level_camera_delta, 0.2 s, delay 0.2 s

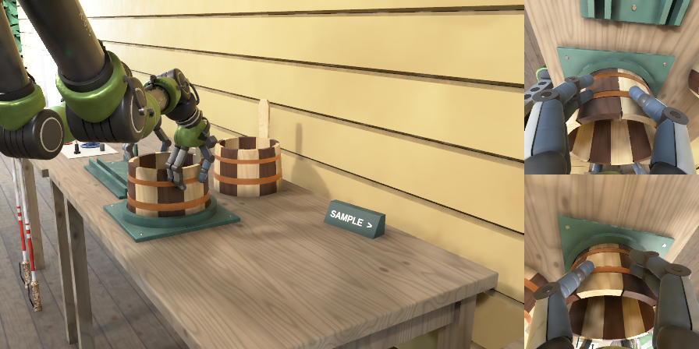R -168 362 1231, -7 100 6, -68 0 -74, 50, tips 0 -34 145, 12 33 147, -12 33 146. L -302 359 1398, 6 100 -8, 87 -1 50, 50, tips 0 34 145, 12 -32 147, -12 -33 147. Base. Camera 481, 0 27 96, 100 0 0

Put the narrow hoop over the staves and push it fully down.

R508489491506501504523t500485501i500510500m500509501 L492494509494500496525t500515500i500489500m500488501 B500500500
